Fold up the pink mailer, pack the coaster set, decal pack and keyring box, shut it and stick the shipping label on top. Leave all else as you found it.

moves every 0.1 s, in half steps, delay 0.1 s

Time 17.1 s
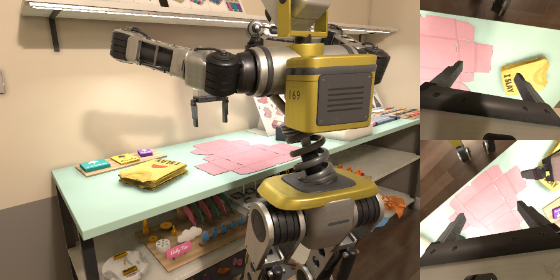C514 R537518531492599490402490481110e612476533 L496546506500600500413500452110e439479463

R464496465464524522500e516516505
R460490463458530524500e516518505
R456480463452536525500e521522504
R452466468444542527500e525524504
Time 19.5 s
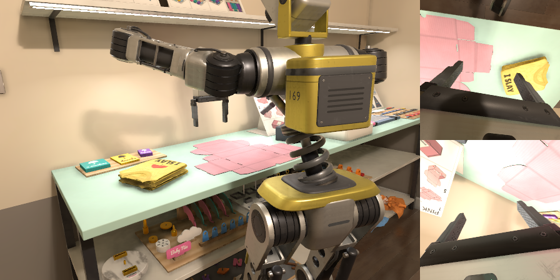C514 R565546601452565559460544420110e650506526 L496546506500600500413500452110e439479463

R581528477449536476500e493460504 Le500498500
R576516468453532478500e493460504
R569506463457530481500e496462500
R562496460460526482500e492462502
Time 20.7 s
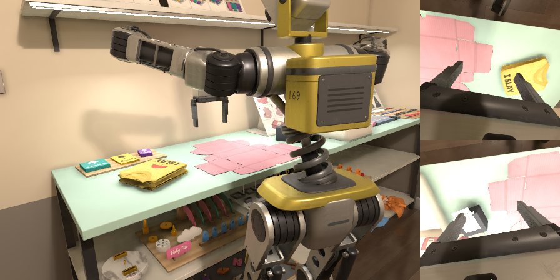C514 R600547580499600502425501434110e648488525 L496546506500600500413500452110e439478463

R503498498
hold
hold
R495532524500498500460 L479532512500500500460
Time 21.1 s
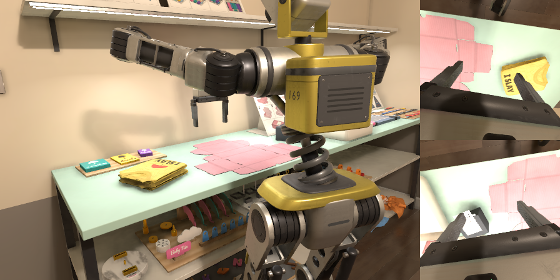C514 R601546579500600500424500435110e648487525 L496546506500600500413500452110e439478463

R490562547500498500460 L459562525500500500460
R487576554500500500460 L452576529500500500460
R488576548 L459576525500500500460
R495580535503500501460 L469578515500500500460
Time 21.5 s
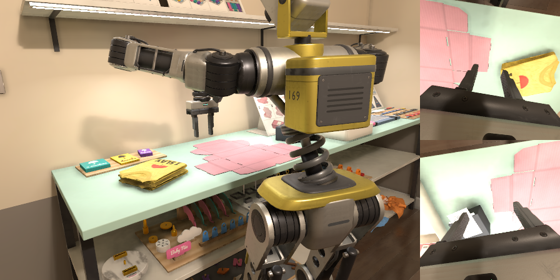C514 R598559589500600499425500434080e641492530 L488560511500600500413500452034e437484463

R498584524503500501460e468536513 L478582510501500502470e501530513
R501588513500500500460 L489586504e502530515
R503582505500500500470 L495582498e505536518
R503552501 L498552497e504524511
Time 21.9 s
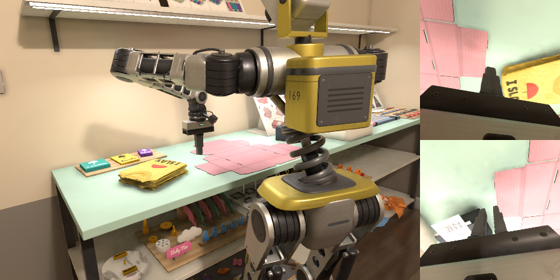C514 R598578593500600499425499434000e633501533 L484578513500600499412499452000e437492466

R501516502 Le502508503
L500500500
hold
hold
hold
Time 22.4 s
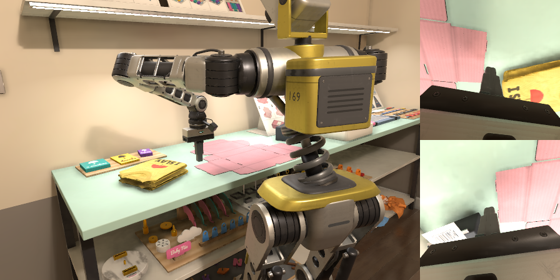C514 R598582593500600500425500434000e632505534 L484583513500600500412500452000e438495467

R497524499 L500524500
R496548500500498500500 L502546499
R496548500 L502546499
R499534498 L501536502
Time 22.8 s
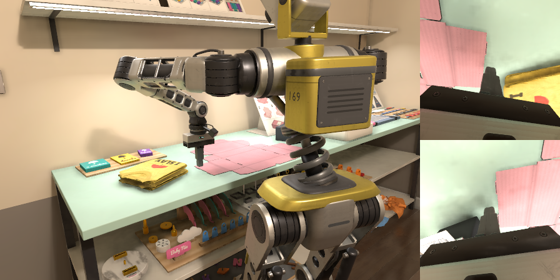C514 R598589593500600500425500434000e630508534 L484589512500600500413499452000e438498469

R499524498 L500526500
R497518499 L503518501
R493510495 L507510505
R489504493503500501500 L512504509502498499500e508496514
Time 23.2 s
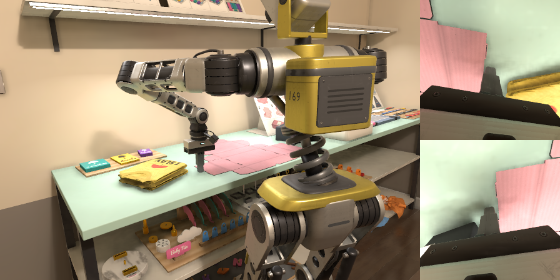C514 R597593593500600500425500434000e629512534 L484594513499600500413499452000e439501471

R493500495508500507500 L513498511508500502500
R496492498514500513500 L508490507518500511500
R498484497521500516500 L506482503525500516500e494504494
R494474497527500519500 L505476504529500518500e493510488
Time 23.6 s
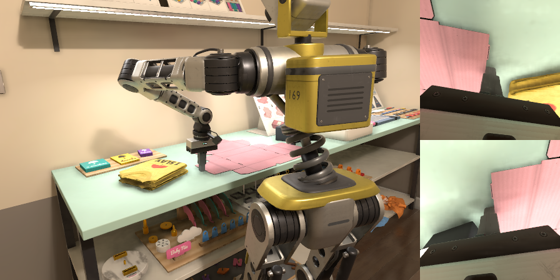C514 R596592592495599509425502434000e634510533 L485592514493599508413498451000e440500472

R491472496528502521500 L505472504529498518500e497508495
R488472495524504521500 L506470506527496515500
R489472493512512516500 L511470507519488505500
R489466488500520512500 L511466512512482498500
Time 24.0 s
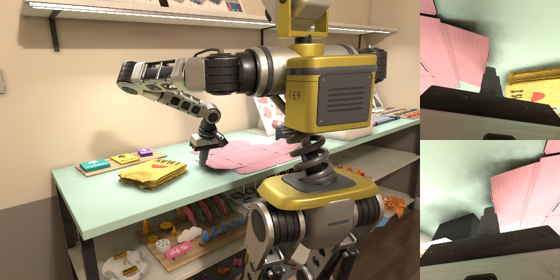C514 R596587591482594527422503437000e648506527 L486587514480595526415497448000e439501471

R487460473497522506500e519474489 L500460532507496496500
R490456458498522504500e526468485 L490454552502514496500
R486454451499522503500 L489450561501520497500
R482458448498522501500 L493454564502522499500
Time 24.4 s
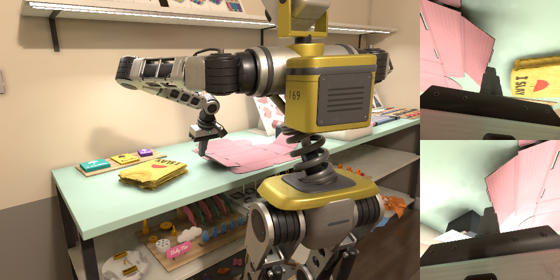C514 R594578585483594530413500451000e653501524 L485578521483594529414500448000e439498470

R475460448498522501500 L500458564502524499500
R469462449498522501500 L505460562500522500500
R463466452500522500500 L510462561500522500500e517476522
R469474458497520499500 L507472553499522498500e515482519
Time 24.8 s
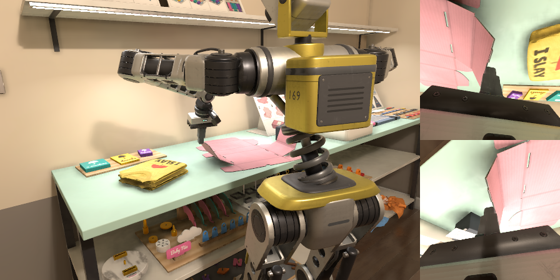C514 R588569574488594533406499467000e655497522 L485569535488594532407500463000e441493472

R508508482488510495500 L477506525489514497500
R551542508478500494500 L441542494478506494500
R565566518471498493500 L432566481473502492500
R558564517470498492500e484516512 L442564483472502491500
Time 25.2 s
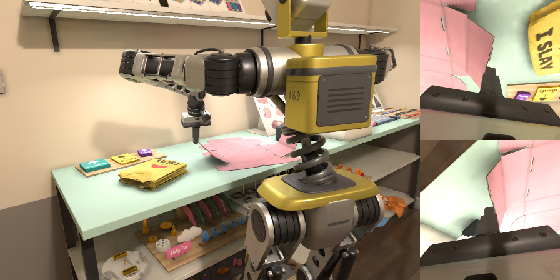C514 R593573572493597522404500473000e655497522 L477573538494597522404500472000e441493473

R536520511469498490500 L461520488470500492500
R512474509472500491500 L486474496473500492519
R478466526484500495500 L536470511484500495500
R449480548 L578486524495500498521e542490554
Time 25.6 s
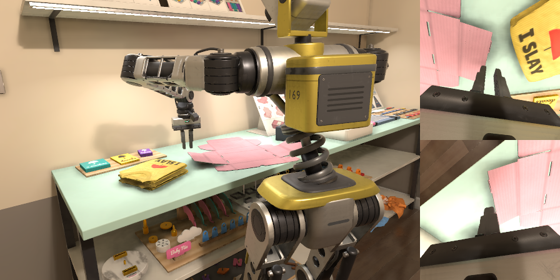C514 R599575575499600501404500472000e650498526 L472575537500600501404500472019e442496474

R436492557 L597496532498500501500
R433494556 L597496532501500502519
R440508548 L597498530500500500500
R448530539e423520518 L596498531500500500520e565502553
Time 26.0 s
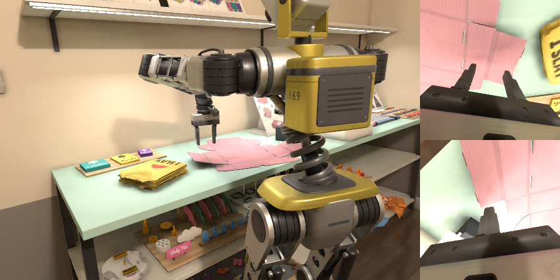C514 R585573587499600500404499472000e633500534 L493574544500600500404500473058e452495486

R461558524 L597498532e566504548
R471570514 L596498531502500499516e569506544
R484546504 L589506527e571510540
R496516500 L577518525e567518533
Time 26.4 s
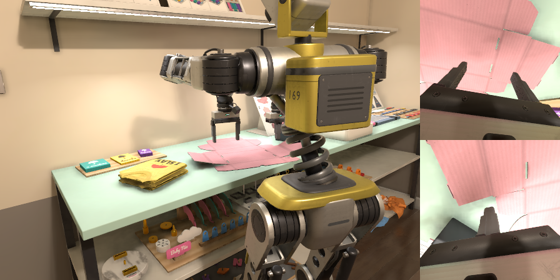C514 R576585591500600499404500472000e618507536 L514574551500600500404500473094e467496498

L547546514e547532522
L516574505e528546512
R498498501 L499576503e514546504
L498564501e509538500
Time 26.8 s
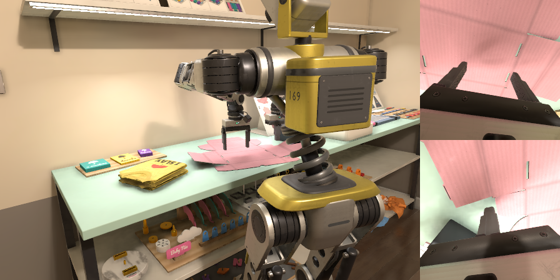C514 R576586592500600500404500472000e617508536 L523586553500600500404500473094e478503503

L502548499e509526500
R502500499 L500532500
L498518501
hold
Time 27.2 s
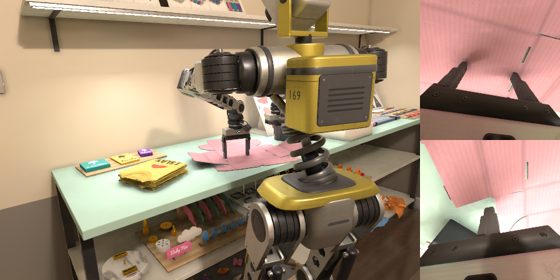C514 R576585591500600501404500472000e617508536 L523593553500600500404500473094e480509503

hold
hold
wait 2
R498502505
hold
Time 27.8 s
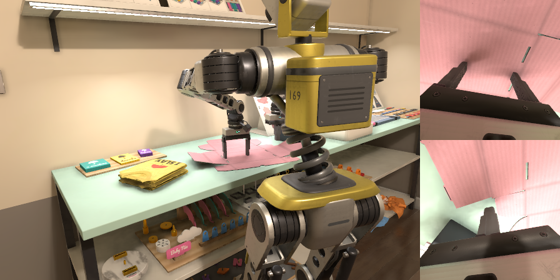C514 R576586591500600500404500472000e617508536 L523593553500600500404500473094e480509503

hold
hold
R503526505
R506546506 L498520501
R504542502
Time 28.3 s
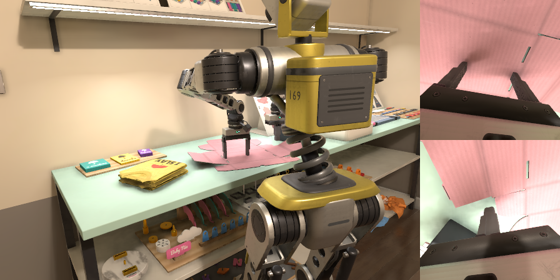C514 R577588592500600500404500472000e616509536 L523593553500600500404500473094e480509503

R498528501
R489516501
R483506498
R482502496 L497520499
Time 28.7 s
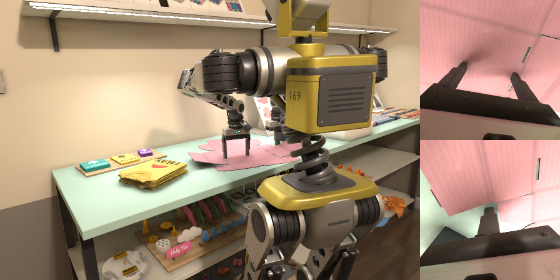C514 R577593592500600500404500472000e614513536 L523593553500600500404500473094e481509503

R489496497
R494486501
R491476500
R486468499
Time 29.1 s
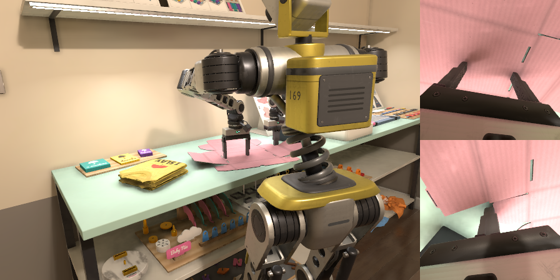C514 R575592591500600500404500472000e614512536 L523593553500600500404500473094e480509503

R480464497
R471464493501500502500
R465466490504500502500
R456472488505498504500e498476504
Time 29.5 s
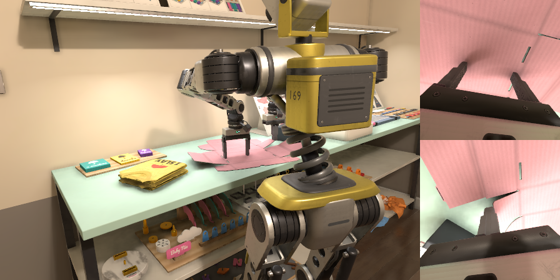C514 R572584591501600501404501472000e615508537 L523593553500600500404500472094e480509503

R448482486505498504500e489478501
R441492485505500504500
R444498486504500502500
R445506485505500502500 L497520499
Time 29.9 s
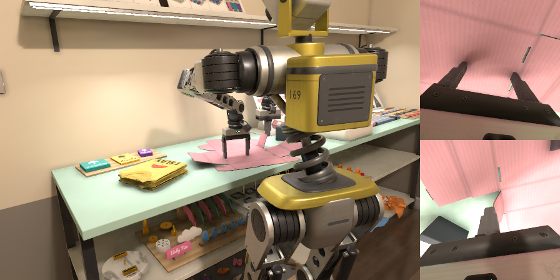C514 R562579588498600506404500472000e613503537 L523593553500600500404500472094e481509503

R445514485508500502500
R448528486508500502500
R455540489506500503500
R466546492504500502500
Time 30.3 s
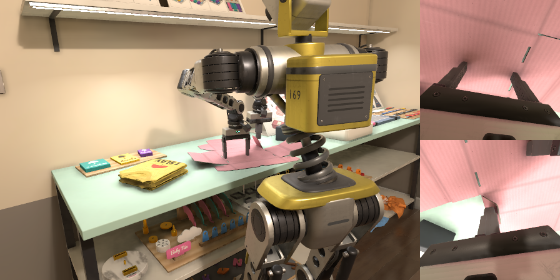C514 R551582584497599512404500472000e607505537 L523593553500600500404500472094e481509503

R477546497
R488538500
R497520502
R508472502497500499500e514476504
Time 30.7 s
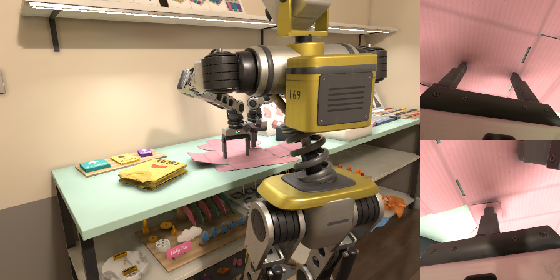C514 R545591583496599513404500472000e602511536 L523593553500600500404500472094e481509503

R520430503495500498500e527446508
R534408499492500498500e545440507
R547416485490500499500
R559452466489500497500
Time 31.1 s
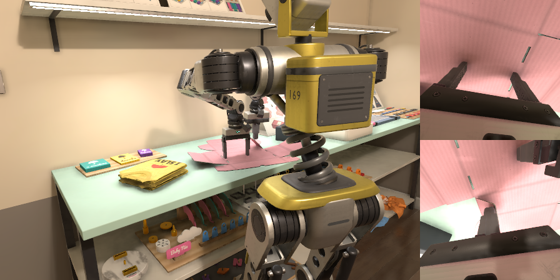C514 R549578582497599510404500472000e607502537 L523593553500600500404500472094e480509503

R571482451491500496500
R578504439492500498500
R580514434492500498500e586486481
R579520432492500498500
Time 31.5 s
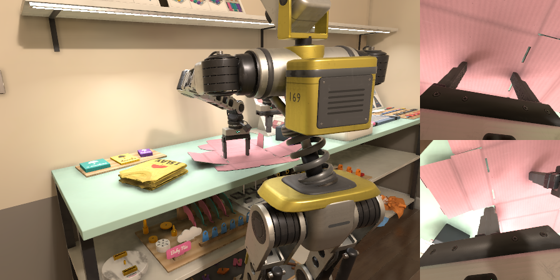C514 R564571572498600504404500472000e625496535 L523593553500600500404500472094e480509503

R578522430495500498500
R577526429496500498500
R570530433
R554550446
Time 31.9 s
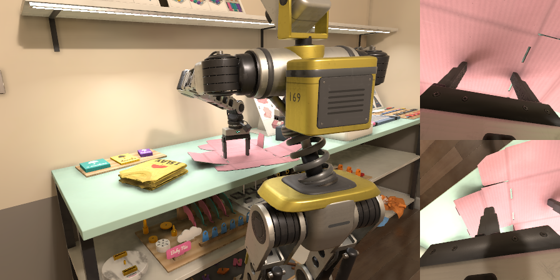C514 R582576556500600501404500472000e644496529 L523593553500600500404500472094e480509503

R537564460e526520485
R520546479
hold
hold
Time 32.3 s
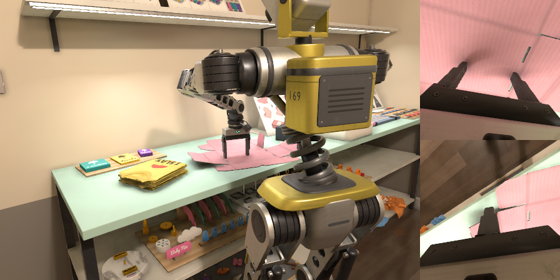C514 R591586546500600501404500472000e651499525 L523593553500600500404500472094e480509503

hold
hold
R498524501
R498542501
